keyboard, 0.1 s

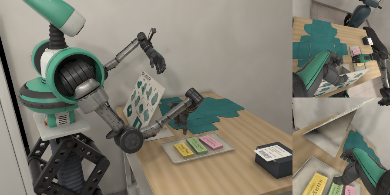R 141 550 1038, 0 100 0, -28 0 96, 71, tips 15 4 124, 21 90 126, 4 90 125, -12 90 122, -27 93 108. L 44 306 1294, -11 54 -83, -83 -51 -22, 40, tips 15 -19 124, 21 -74 125, 4 -75 125, -12 -75 122, -27 -77 109. Base. Camera 624, -2 35 94, 100 5 0

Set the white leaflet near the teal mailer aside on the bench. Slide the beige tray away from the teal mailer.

R> a1 f7 w1 x21 thumb 0 5 0 index 0 -4 0 middle 0 -4 0 ring 0 -4 0 little 0 -6 0 L> a5 f7
